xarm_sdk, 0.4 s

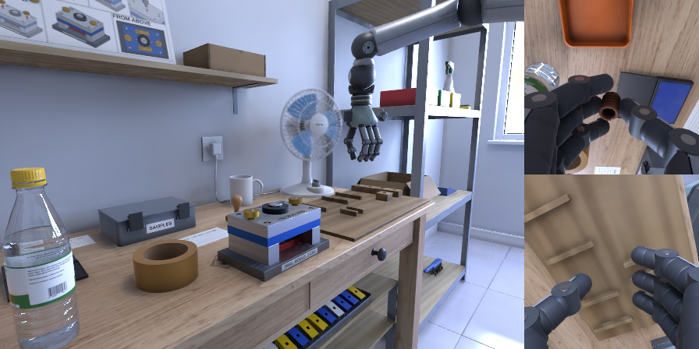R 544 -368 931, -1 0 -100, -93 36 1, 36, tips 0 -27 145, 23 26 146, 0 26 147, -23 26 146. L 665 494 918, 4 -7 -100, 100 4 4, 12, tips 0 14 145, 23 -8 145, 0 -15 148, -23 -8 145. Base. Camera 116 492 1017, 69 -70 -15, -71 -70 -2
right.set_servo_cartesian([544.1, -367.9, 930.7, 179.7, 0.0, -110.9])
right.set_gripper_position(240)
right.move_thumb(0.0, -27.1, 144.8)
right.move_index(23.0, 25.7, 146.4)
right.move_middle(0.0, 26.2, 146.7)
right.move_ring(-23.0, 25.9, 146.2)
left.set_servo_cartesian([664.8, 493.7, 917.9, 177.7, 4.0, 92.1])
left.set_gripper_position(82)
left.move_thumb(0.0, 14.4, 144.9)
left.move_index(23.0, -8.0, 145.3)
left.move_middle(0.0, -15.4, 147.5)
left.move_ring(-23.0, -7.8, 145.3)
base.move(0.0, 0.0, 0.0)

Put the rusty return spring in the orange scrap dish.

right.set_servo_cartesian([543.1, -366.9, 931.7, 179.7, 0.0, -110.9])
right.set_gripper_position(241)
right.move_thumb(0.0, -27.6, 144.4)
right.move_index(23.0, 26.1, 146.4)
right.move_middle(0.0, 26.1, 146.8)
right.move_ring(-23.0, 26.0, 146.2)
left.set_servo_cartesian([632.3, 556.9, 868.8, 177.2, 3.6, 92.0])
left.set_gripper_position(0)
left.move_thumb(0.0, 8.0, 142.7)
left.move_index(23.0, -8.6, 145.3)
left.move_middle(0.0, -5.1, 143.9)
left.move_ring(-23.0, -7.7, 145.3)
base.move(-0.1, -0.1, 0.0)
